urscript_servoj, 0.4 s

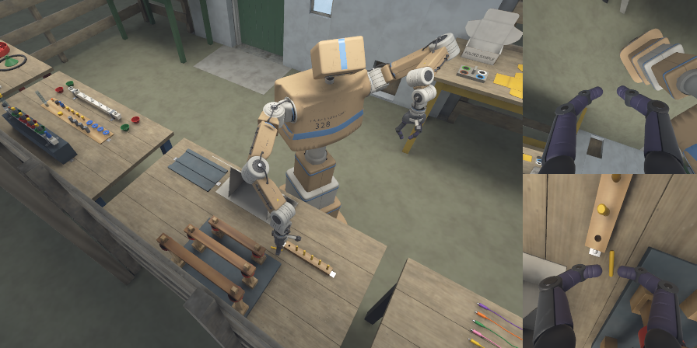R joints 85 46 -113 66 -65 10 155, 413 -438 905, -5 4 -100, 74 -67 -6, 20, tips 0 -19 130, 0 18 130. L joints 145 35 -117 126 -73 38 -127, 307 262 1204, 2 4 -100, -53 -85 -5, 20, tips 0 19 146, 0 -18 147. Torso joints 616. Base. Camera 925 -723 2200, -57 23 -79, 42 91 -4
servoj([1.4752, 0.7993, -1.9769, 1.1498, -1.1279, 0.1808, 2.6992]) # right
rq_move(214) # right
set_thumb([0.000, -0.019, 0.130]) # right
set_index([0.000, 0.018, 0.130]) # right
servoj([2.5304, 0.6180, -2.0472, 2.1914, -1.2770, 0.6549, -2.2206]) # left
rq_move(214) # left
set_thumb([0.000, 0.019, 0.146]) # left
set_index([0.000, -0.018, 0.147]) # left
set_torso([0.616])
set_base([0.000, 0.000, 0.0000])

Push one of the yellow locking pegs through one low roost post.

servoj([1.4465, 0.7880, -1.9777, 1.1223, -1.1049, 0.1820, 2.6892]) # right
rq_move(216) # right
set_index([0.000, 0.017, 0.130]) # right
rq_move(213) # left
set_index([0.000, -0.019, 0.147]) # left
set_base([0.000, 0.000, -0.0006])
